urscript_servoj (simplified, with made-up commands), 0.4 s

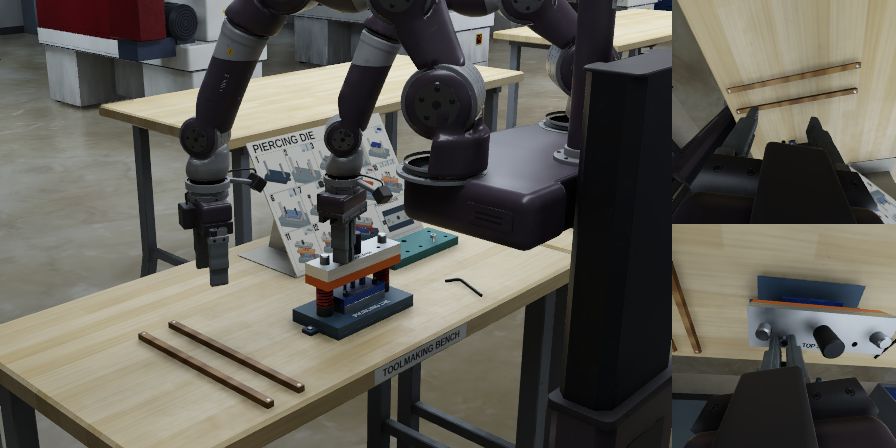R joints -43 43 35 81 -1 22 28, 358 84 140, 0 -1 -100, 26 -96 1, 12. L joints 27 22 53 80 0 24 40, 389 359 184, 1 0 -100, 93 -37 1, 70. Torso joints 922. Base. Camera -702 1198 736, 66 -68 -33, -72 -69 0
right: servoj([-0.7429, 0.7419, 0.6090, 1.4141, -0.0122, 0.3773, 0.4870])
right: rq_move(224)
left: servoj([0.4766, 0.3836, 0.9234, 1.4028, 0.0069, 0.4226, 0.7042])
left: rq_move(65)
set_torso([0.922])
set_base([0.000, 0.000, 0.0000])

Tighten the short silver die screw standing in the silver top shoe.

right: servoj([-0.7478, 0.7495, 0.6048, 1.3999, 0.0002, 0.3860, 1.4164])
right: rq_move(183)
left: servoj([0.4748, 0.3827, 0.9237, 1.4037, 0.0058, 0.4221, 0.7069])
set_base([0.000, 0.000, 0.0002])
